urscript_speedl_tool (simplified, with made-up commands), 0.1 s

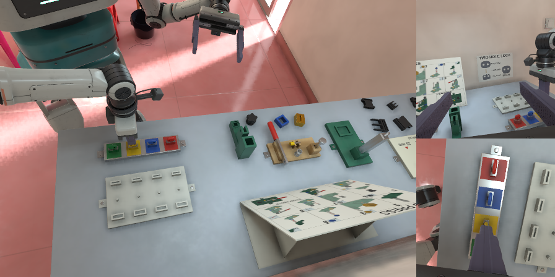R -129 689 374, 0 100 0, 22 0 -97, 0. L 109 512 598, -3 7 -100, -100 -7 3, 128. Base. Camera 1538, 13 86 50, 99 -15 0

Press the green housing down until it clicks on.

right: speedl(in_tool([-0.133, 0.002, -0.015, 0.00, 0.00, 0.00]), a=5)
right: rq_move(255)
left: speedl(in_tool([0.000, 0.000, 0.000, 0.00, 0.00, 0.00]), a=5)
left: rq_move(0)
set_base([0.000, 0.000, 0.00])
